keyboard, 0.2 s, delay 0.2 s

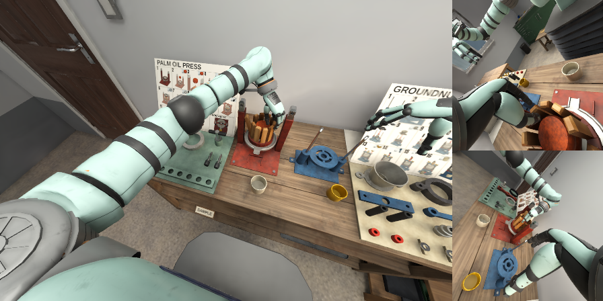R 361 275 216, 0 100 -1, -67 0 74, 81, tips 13 -10 103, 18 89 104, 3 90 105. L 145 401 392, 4 100 -4, -61 5 79, 11, tips 13 -22 105, 13 -56 106, 6 -35 61. Base. Head 18 46. Camera 568, -4 82 58, 100 5 0

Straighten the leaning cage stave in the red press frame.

L> a5 r6 w3 i2 q13 j1 z6
